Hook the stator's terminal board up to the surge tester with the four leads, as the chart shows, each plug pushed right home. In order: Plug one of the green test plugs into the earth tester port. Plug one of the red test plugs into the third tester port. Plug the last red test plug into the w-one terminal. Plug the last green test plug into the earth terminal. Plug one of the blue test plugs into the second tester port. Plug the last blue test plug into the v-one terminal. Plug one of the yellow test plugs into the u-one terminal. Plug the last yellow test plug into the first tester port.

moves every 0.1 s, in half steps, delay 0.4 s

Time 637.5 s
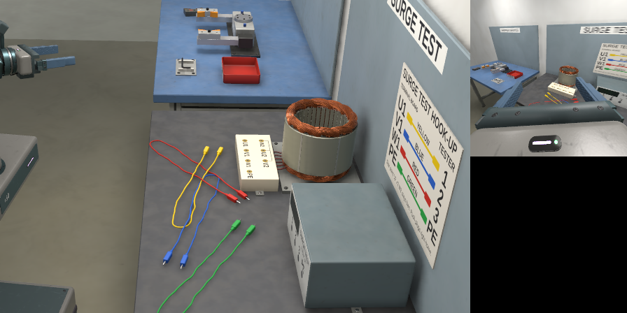C531 R401674660584507554554488417110e305643698

hold
B504500500
B514500500
B528500500
B541500500
B552500500
B559500501
B563500501
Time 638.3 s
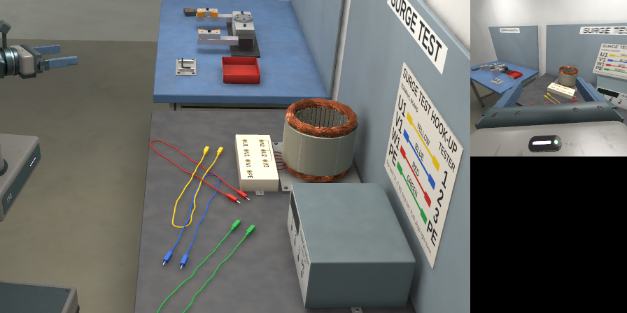C531 R406674659584507554554488417110e311643698

B563500501
B560500500
B554500500
B544500500
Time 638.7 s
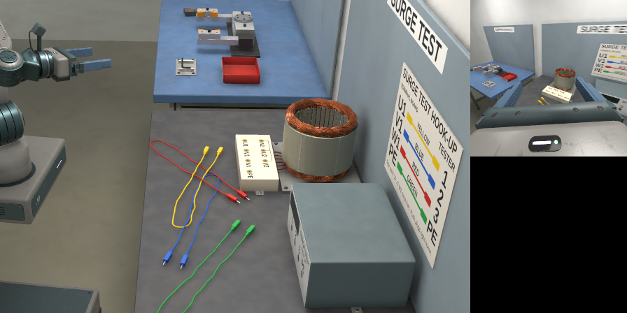C531 R430674657584507554554488417110e335643696

B532500500
B518500500
hold
hold
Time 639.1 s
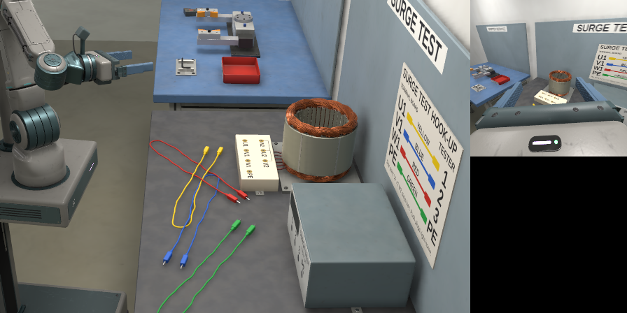C531 R456674655584508554554489417110e358643693

hold
hold
hold
hold
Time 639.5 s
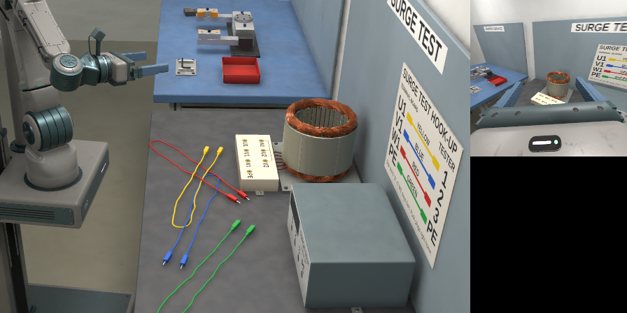C531 R458674655584507554554488417110e362643693

R502502493500504506500
R508506483497510513500
R515512465496518524500
R524518444493526535500
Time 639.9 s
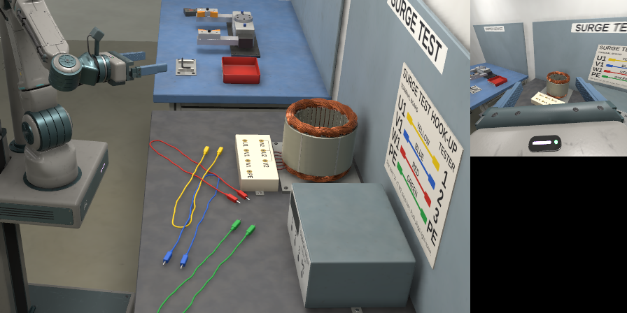C531 R458674655584508554554489417110e362643693

R534528420492532546500
R539534405491536552500
R538536401491538552500
R531534409490536548500
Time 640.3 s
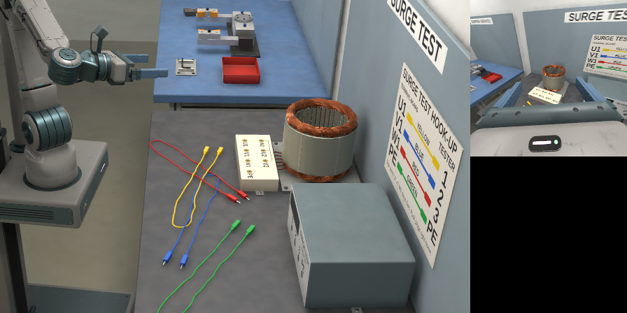C531 R461676648587523543545494411110e363643694

R524528429492528539500
R517522448494522531500
R510514468495514518500
R504506484496508509500
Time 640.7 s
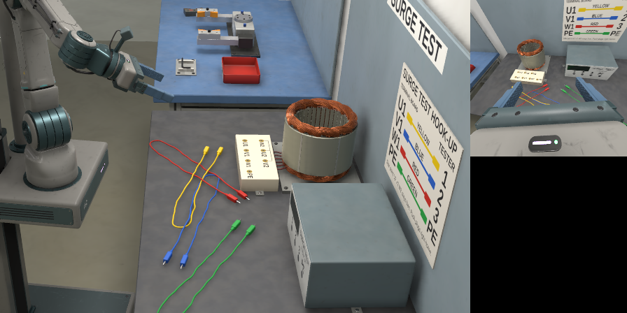C531 R468684628580557519522501403110e371641689

hold
hold
hold
hold
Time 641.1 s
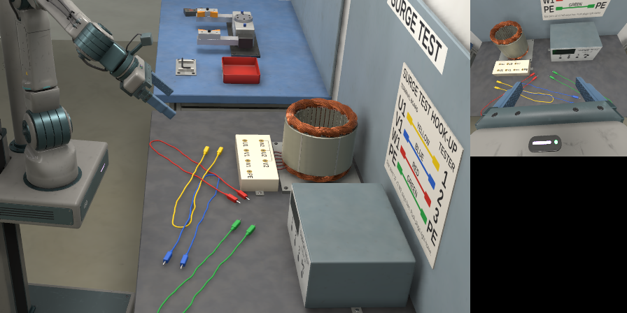C531 R471687620572569508511500401110e375640685

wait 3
R509510502500492500460
R519522501500480500460
R537544500501468502460
R552566501501458502460
R565590501500452500500
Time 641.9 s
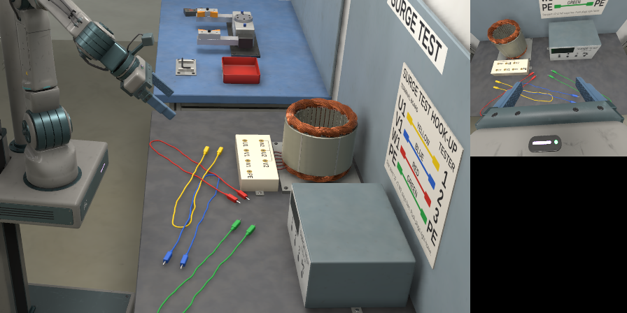C531 R471687620572569508512500401110e375640684

R570604500500454500500
R568612500500458500500
R565616501500460500500
R561618502500462500500e580544396
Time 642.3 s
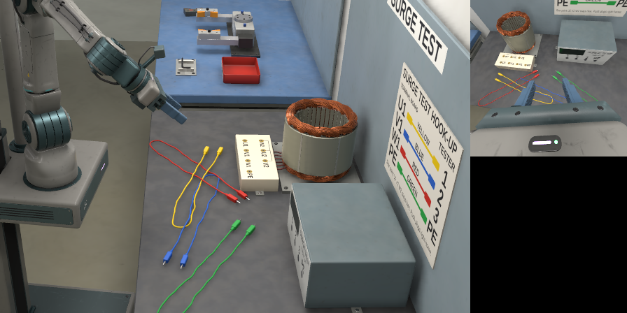C531 R481701621565570529541500409030e386639667

R558620501500466500500
R554620500499468498500
R551622503500468500500
R547620504500470500500
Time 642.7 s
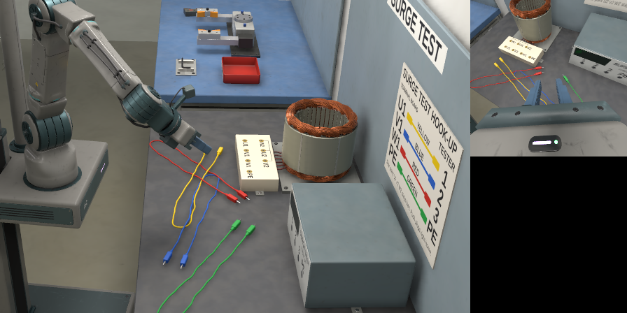C531 R494722621555570546564500423030e404646645

R541614506500474500500
R529596507498480501500
R521574509498486499500
R512546505499492498500
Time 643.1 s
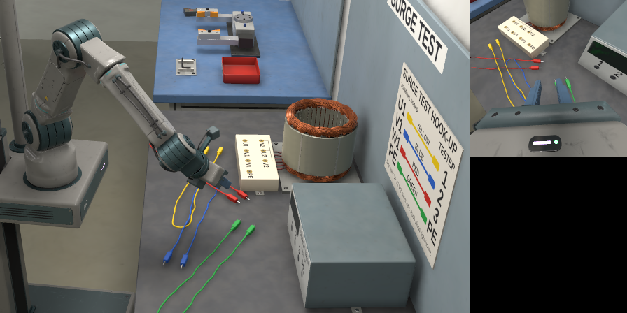C531 R505748622542569558581501441030e421661627

R507526502
hold
hold
hold
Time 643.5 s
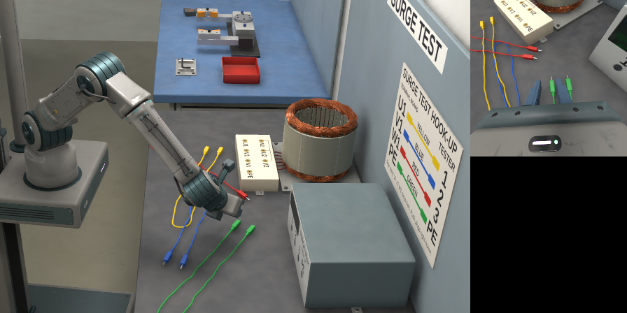C531 R511766623534569563588500453030e430673621

R500500500
hold
hold
hold
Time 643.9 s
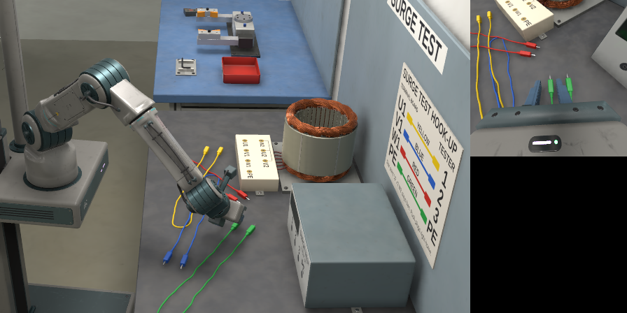C531 R512768623534569564588500453030e431674620

R500512500
R502526501
R504530501499498502500
R504524501
R504516501
R502514501
R502514501
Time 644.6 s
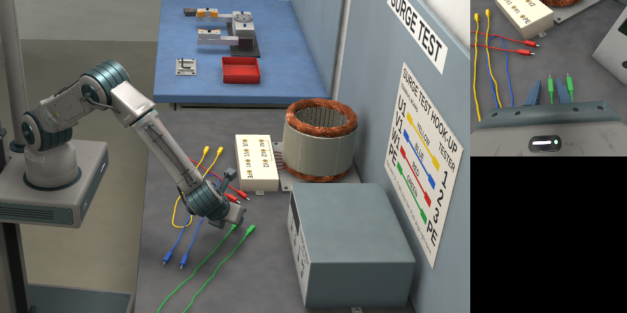C531 R512772623534569564588500453030e433676619

R501512502
R500514500
R500518500
hold
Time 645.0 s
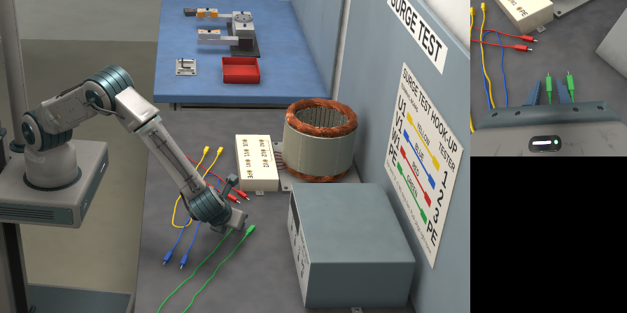C531 R513775624533570564589500454030e434678618

hold
hold
R500516500
R500514500498500501470
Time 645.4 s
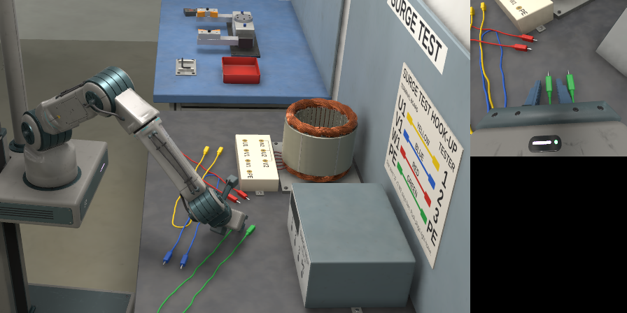C531 R513775624533569564589500454030e434678618

R500512500
R502512501
hold
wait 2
R503500497498502501500
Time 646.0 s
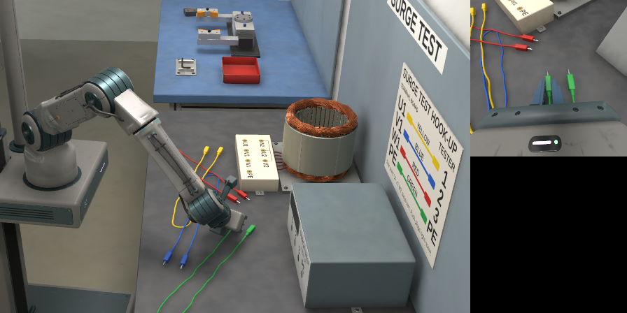C531 R512775624533569564589500454012e434678618

R506486490498506501500
R513464472500516500500
R516448450500528500500
R524446421500540500500
R533452400500548500500
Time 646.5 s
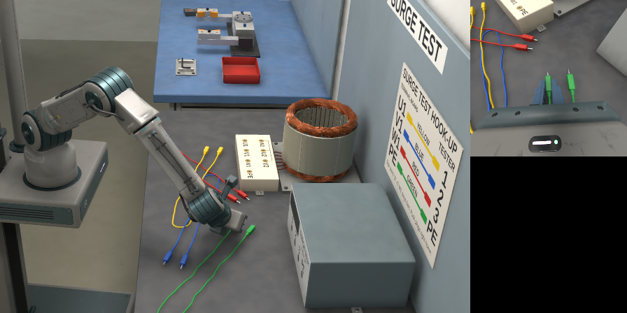C531 R513775623533570563588500453012e433677619

R539466384499554498500
R541478377499556498500
R543490375499558498500
R548500377499558498500
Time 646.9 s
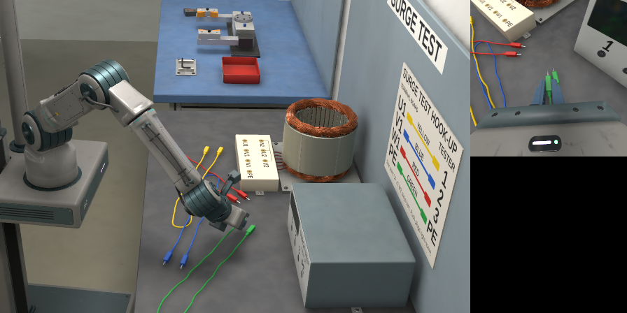C531 R517765611547570554575501434012e430674619

R552510387499556498500
R554516401499550498500
R549520429499540498500
R541520452500528500500
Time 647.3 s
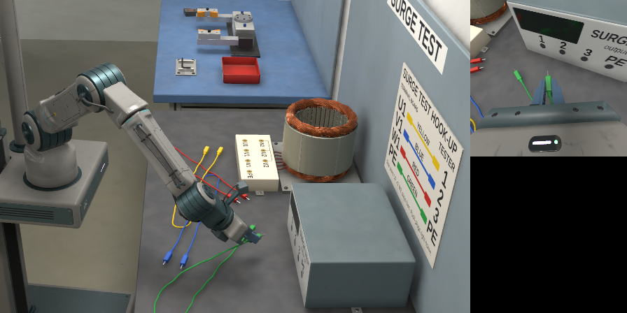C531 R526761585565570531543500410012e431677616

R528516474498516501500
R518512489498508501500
hold
hold
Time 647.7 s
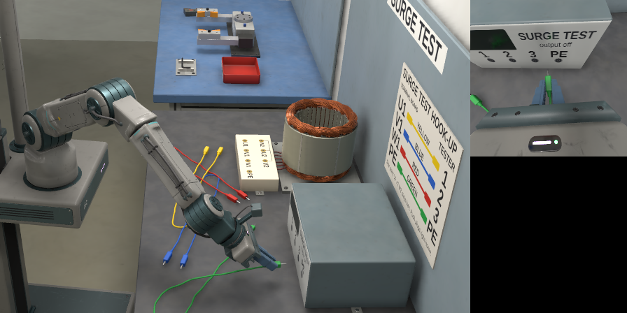C531 R537765565572569508510501401012e438686615

hold
hold
hold
hold
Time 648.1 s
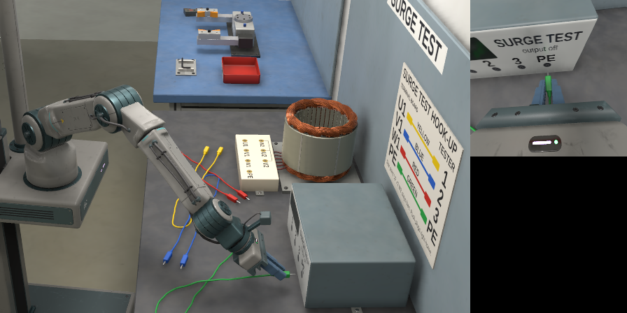C531 R540766564572569505506500400012e439688615

hold
R502500501
R507500502
R509500502
R511500501
R510500499
R511500501
R511498501
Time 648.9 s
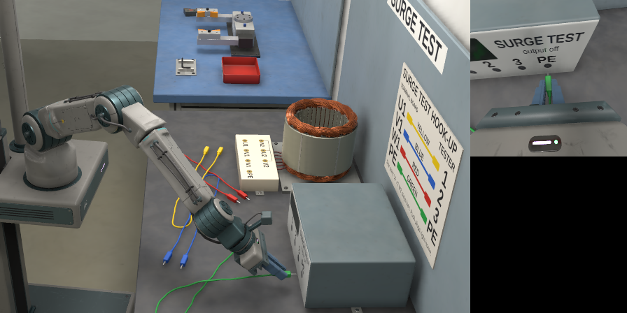C531 R541766564572570505506500400012e440688615

R511498501
R509500502
R509502502
R511500503
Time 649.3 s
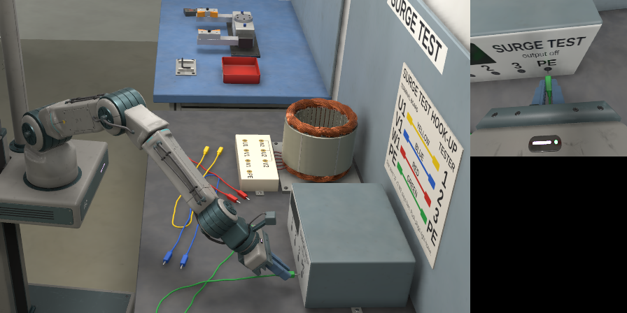C531 R543766564572569505506500400012e442690616

R513500503
R513500503
R513500503
R515502502
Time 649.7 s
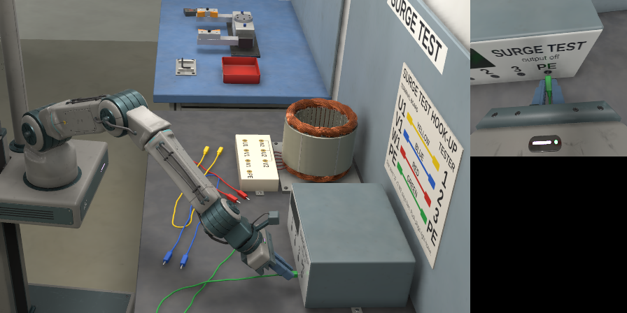C531 R545766564572570504506500400012e443691616

R518502504
R520502505
R520502505
R520502505
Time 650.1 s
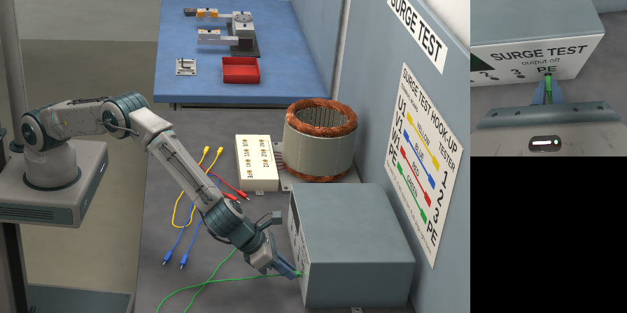C531 R546766564571570505506500400012e444693616

hold
R520502505
hold
hold
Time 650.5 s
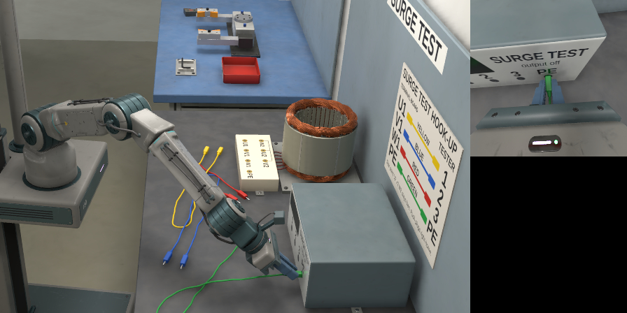C531 R547766564571570505506500400012e445694616

R511500503
R502500501
hold
R503500503501498498518
R503498503501498498500
hold
R497500495
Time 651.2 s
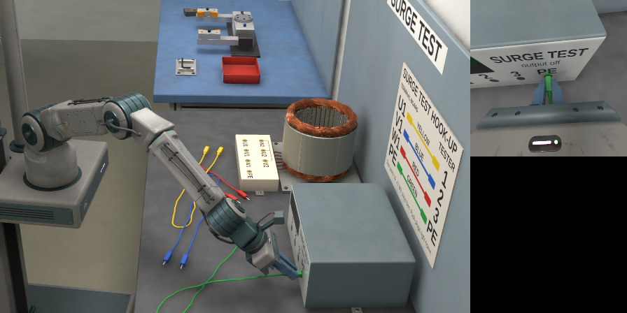C531 R547766564571570504506500400012e444692616

R497500495500502500500
hold
hold
hold
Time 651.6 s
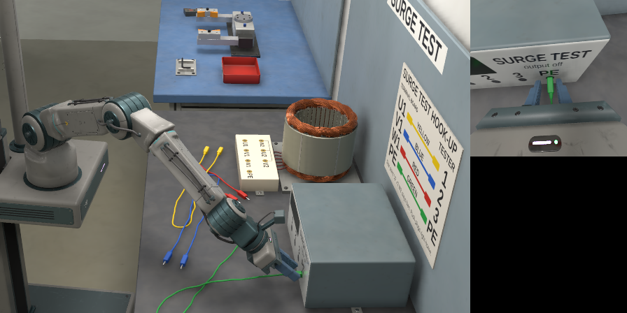C531 R547766565572569505507500400030e444693616

hold
R494488502
R487474506
R472454518500504500500
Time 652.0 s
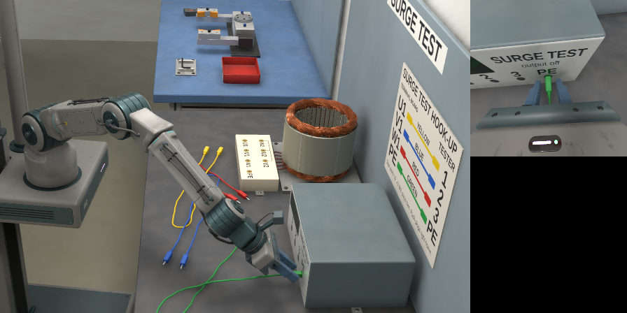C531 R547766564572569504506500400030e444693616

R461444533500510500500
R454442558500516500500
R452454581500522500500
R453468602500526500500
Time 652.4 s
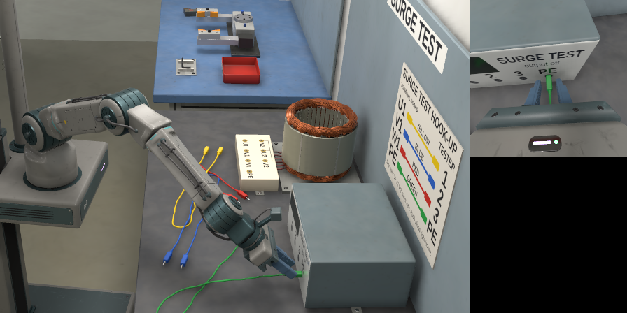C531 R543760566572569503504500400030e441687618

R455482611501528502500
R458492613501526502500
R463498607502524499500
R469504585501520502500e442476485
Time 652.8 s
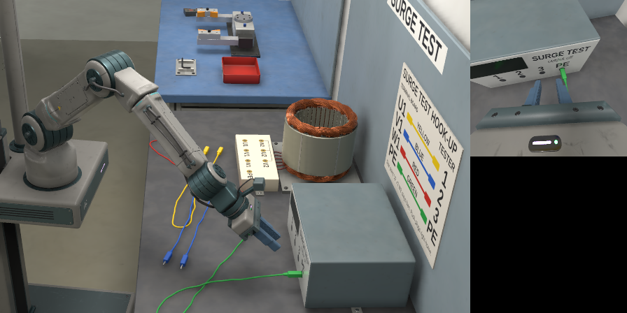C531 R534751581572569492490500401030e431666631

R476506558501514502500e453494465
R485504543501510502500e470500473
R489502542500508500500e483498490
R487502545500508500500e491494505
